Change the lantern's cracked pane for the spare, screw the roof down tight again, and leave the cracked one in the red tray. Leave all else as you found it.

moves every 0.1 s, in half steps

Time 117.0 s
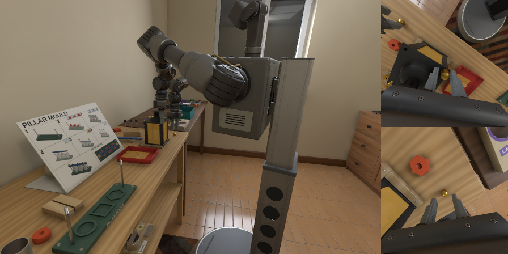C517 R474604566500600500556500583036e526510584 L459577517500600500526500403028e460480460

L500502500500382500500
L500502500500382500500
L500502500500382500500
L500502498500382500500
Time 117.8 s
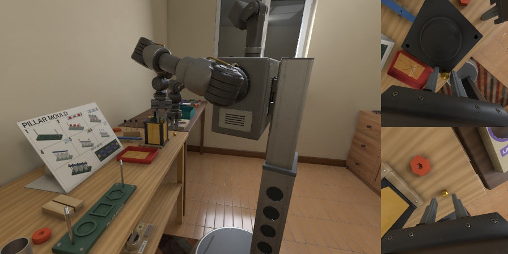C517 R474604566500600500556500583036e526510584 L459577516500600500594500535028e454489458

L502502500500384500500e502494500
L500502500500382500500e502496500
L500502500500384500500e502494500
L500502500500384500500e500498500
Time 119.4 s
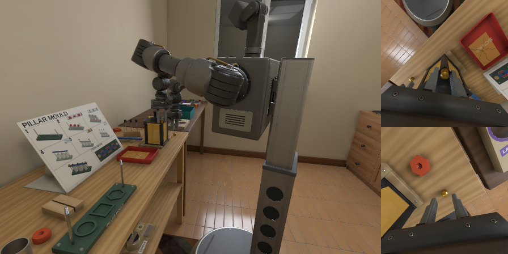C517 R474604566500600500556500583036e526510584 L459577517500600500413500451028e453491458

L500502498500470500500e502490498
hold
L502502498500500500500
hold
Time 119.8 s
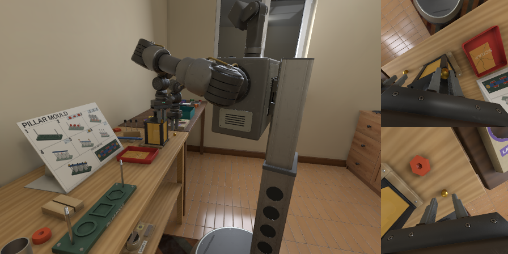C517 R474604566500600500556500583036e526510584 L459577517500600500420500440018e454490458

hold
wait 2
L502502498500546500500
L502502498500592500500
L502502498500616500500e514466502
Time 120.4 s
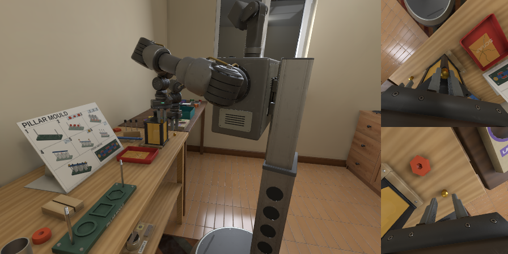C517 R474604566500600500556500583036e526510584 L459577517500600500406500466018e454489458

L500502498500618500500
L500502498500618500500
L500502498498618500500e520464504
L500502498498618500500
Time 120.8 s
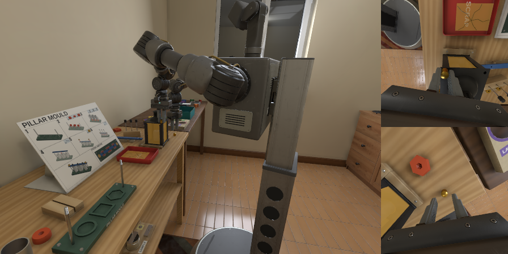C517 R474604566500600500556500583036e526510584 L459577517500600500412500547018e457483459

L498502498500618500500
L498502500500618500500e512480500
L498502500500616502500e504492500
L498502500500616502500
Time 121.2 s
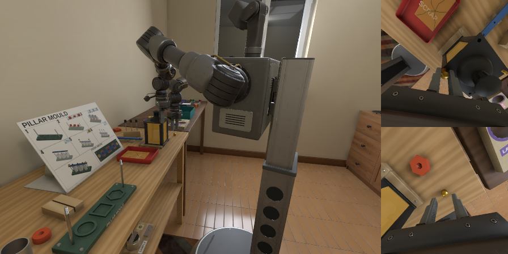C517 R474604566500600500556500583036e526510584 L459577516500600500475500597018e459480460

L498502500500618500500e504490498
L498502500500618500500e500498498
L498502502500618500500e496502496
L498502502500616500500
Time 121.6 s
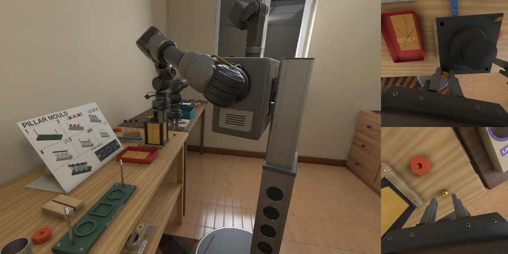C517 R474604566500600500556500583036e526510584 L459577516500600500555500584018e459480459

L498502502500616500500e504492500
L498502502502616500500e498498498
L498502504502616500500e498498496
L500502504502618500500e502496500
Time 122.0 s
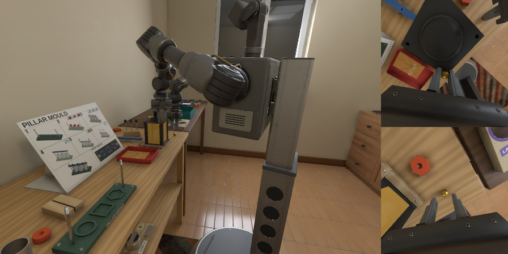C517 R474604566500600500556500583036e526510584 L459577516500600500599500516018e460479459

L500502504500616500500e500498498
L500502504500616500500
L500502504500618500500e502492498
L502502504500618500500e498498496
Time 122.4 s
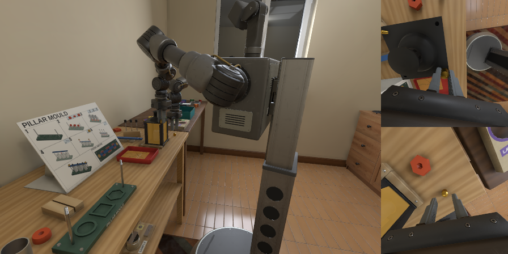C517 R474603566500600500556500583036e526510584 L459577516500600500579500438018e460479460

L502502502500618498500e496500496
L502502502500616498500
L502502502500610500510e512484502
L502502502500572500500
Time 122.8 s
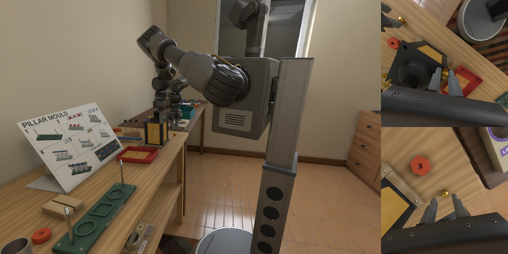C517 R474604566500600500556500583036e526510584 L459577516500600500510500400018e461478460

L502502502500524500500
L502502500500460500500
L500502498500412500500
L498502498500386500500
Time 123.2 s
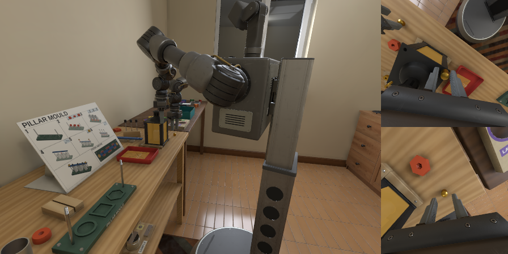C517 R474604566500600500556500583036e526510584 L459577517500600500526500403028e459480460

L500502500500382500500
L500504500500384500500
L500504500500384500500
L500502500500384500500
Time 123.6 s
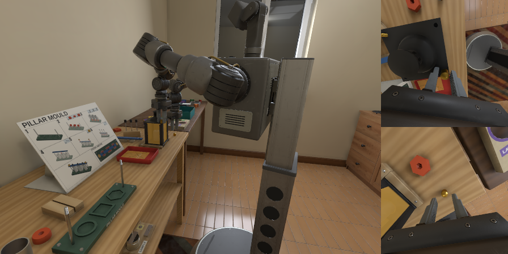C517 R474604566500600500556500583036e526510584 L459577517500600500589500454028e456486459

L500502498500382500500
L500502498500384500500e494508498
L500502500500384500500e498500498
L502502502500384500500e502494500
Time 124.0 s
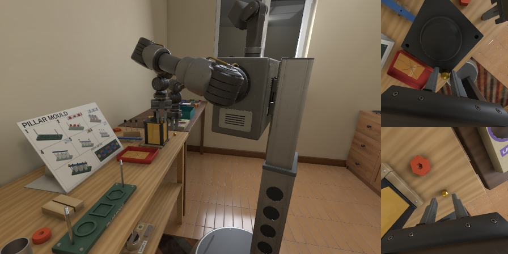C517 R474604566500600500556500583036e526510584 L459577516500600500594500535028e454489458

L502502500500384500500e502494500
L500502500500382500500e502492500
L500502498500382500500e502494500
L500502498500382500500e500498500
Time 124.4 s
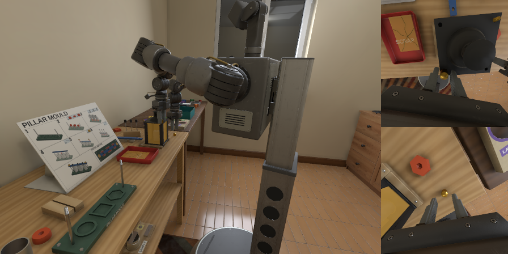C517 R474604566500600500556500583036e526510584 L459577517500600500538500592028e454489458

L500502500500382500500e502494500
L500502500500382500500e502494500
L500502500500384500500e502494500
L500502500500384500500e502494500
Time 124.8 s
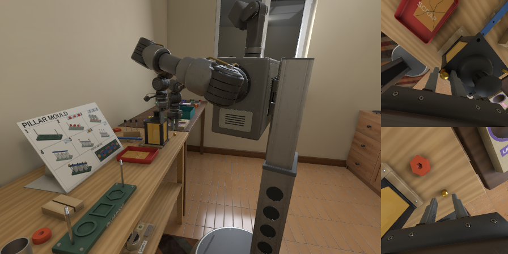C517 R474604566500600500556500583036e526510584 L459577516500600500458500591028e454489458

L500502500500382500500e502494500
L500502498500384500500e502494500
L500502500500384500500e500496498
L500502500500384500500e502496500
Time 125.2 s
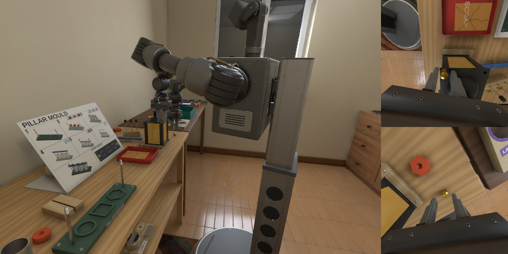C517 R474604566500600500556500583036e526510584 L459577517500600500404500529028e454489458

L500502500500384500500e502494500
L500500500500384500500e500496498
L500500500500390500472
L500502498500428500500
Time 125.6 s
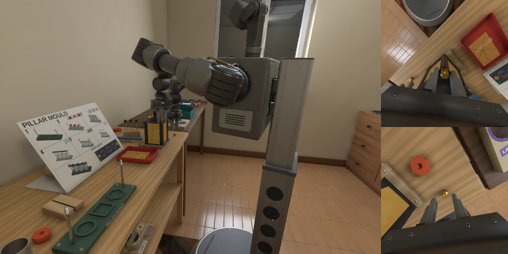C517 R474604566500600500556500583036e526510584 L459577517499600500413500451028e454490458

L500504498500470500500
hold
hold
hold
hold
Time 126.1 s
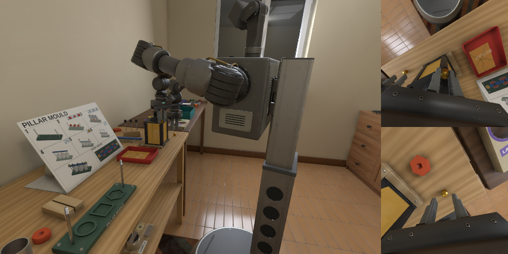C517 R474604566500600500556500583036e526510584 L459577516500600500420500439018e453491458

L502502500500546500500
L502502500500592500500e510470500
L502502500500616500500
L500502500500618500500
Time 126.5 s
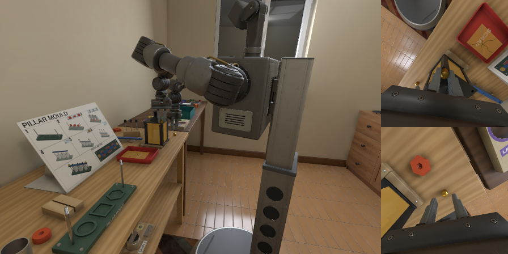C517 R474604566500600500556500583036e526510584 L459577517500600500401500486018e455488458

L500502500500618500500e516466502
L500502500500616500500
L500502500500618500500
L500502500500618500500e522464504
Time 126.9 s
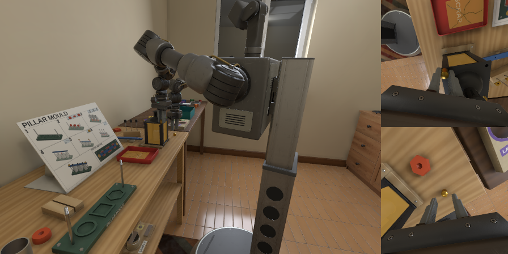C517 R474604566500600500556500583036e526510584 L459577517500600500423500564018e457482459

L500502500500616500500e518472504
L498502500500616502500e510484502
L498502500500616502500e504494500
L498502500500616500500e500498498
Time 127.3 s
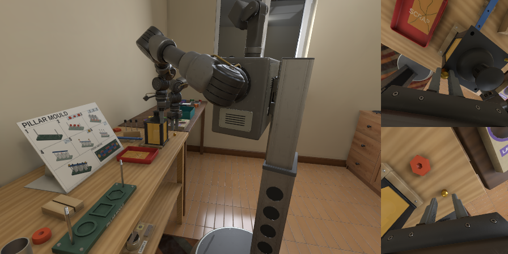C517 R474604566500600500556500583036e526510584 L459577516500600500496500600018e460479459

L498502500500614500500
L498502502500616500500e504492500
L498502502500618502500e500498498
L498502502500618500500e498500498
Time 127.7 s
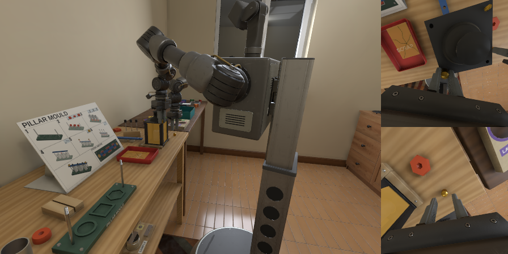C517 R474604566500600500556500583036e526510584 L459577516500600500571500571018e460479460

L500502502500616500500e500496498
L500502502502616500500e500494498
L500502502502616500500e500494498
L500502502502618500500e502494498
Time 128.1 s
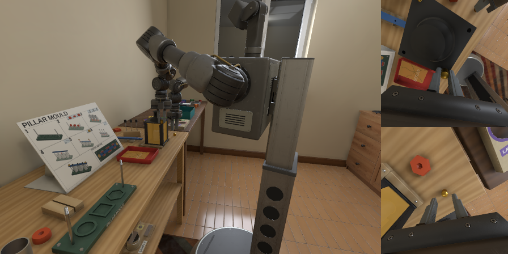C517 R474604566500600500556500583036e526510584 L459577516500600500600500496018e460479460

L500502502500616500500e502496498
L500502500500616500500e500498498
L500502500500618500500e502494500
L500502500500616500500e504492500
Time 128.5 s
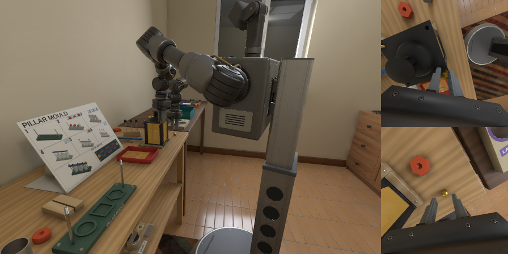C517 R474604566500600500556500583036e526510584 L459577517500600500565500424019e460479460

L498502500500618500500e502496500
L500502500500612500500
L500502500500572500500
L500502500500530500500
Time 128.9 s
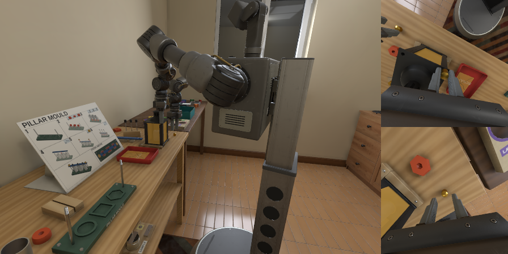C517 R474604566500600500556500583036e526510584 L459577516500600500501500400018e461478460

hold
hold
L500502502500522500500
L500502502500542500500
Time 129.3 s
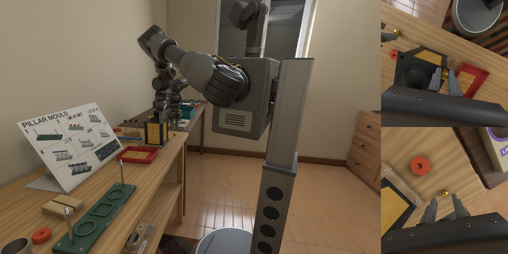C517 R474604566500600500556500583036e526510584 L459577516500600500493500400018e461478460

L500502502500536500500
hold
hold
hold
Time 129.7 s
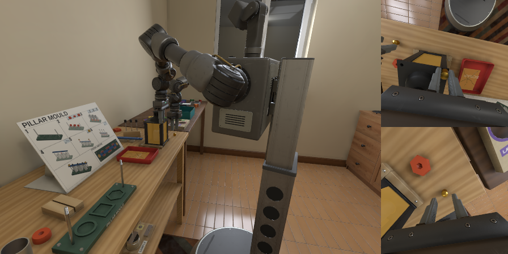C517 R474604566500600500556500583036e526510584 L459577516500600500477500403018e462477460

R500516500500500500492 L500502500500502500516
R500530502
R500542500
R500542500
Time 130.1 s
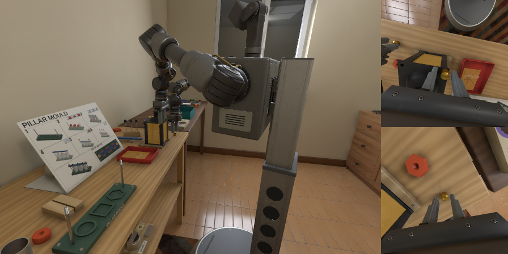C517 R474608566500600500556500583028e526513583 L459577517500600500477500403034e462477460

R500538500 L500502500
R500530500
R500518500
hold
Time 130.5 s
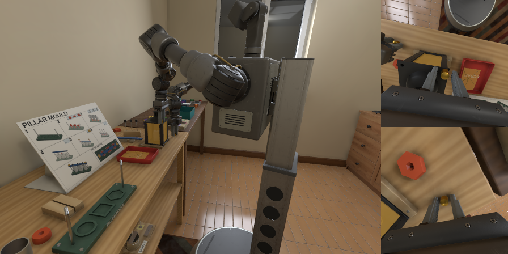C517 R474614566500600500556500583028e525517583 L459577517500600500476500403034e462477461

hold
R500502498500500500472
hold
hold
hold
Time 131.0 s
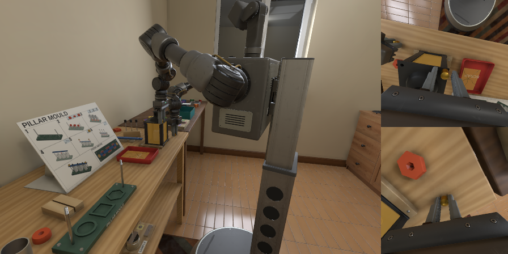C517 R474614566500600500556500583018e525517583 L459577517500600500477500403034e462477461

hold
hold
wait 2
R500480500
R494458500500496500500 L500498500
